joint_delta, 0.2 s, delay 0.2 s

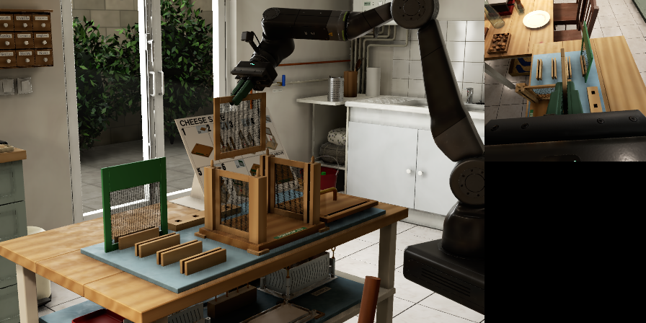R joints -36 29 58 48 77 105, 464 444 355, -22 73 -64, 96 29 0, 6. Torso joints 460. Base. Camera -988 1237 535, 85 -48 -20, -49 -87 0

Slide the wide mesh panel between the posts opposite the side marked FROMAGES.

R500502512502490489495 B500500500
